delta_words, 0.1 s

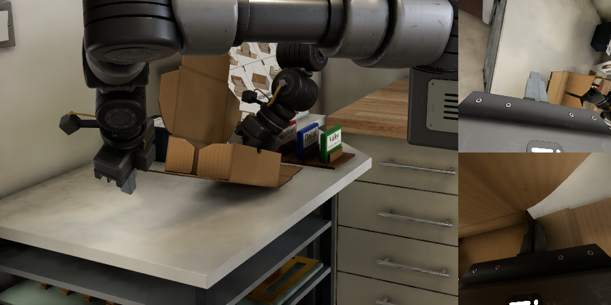R -6 468 1492, -62 78 2, 47 35 81, 2. L -175 392 1181, -8 81 58, 42 -50 76, 0. Camera 1403, -1 28 96, 100 3 0

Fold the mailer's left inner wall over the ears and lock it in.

R left 3 down 12 near 4 tipaway 5 tipright 2 close 2 L up 1 away 4 tipaway 3 ccw 1 tipleft 1
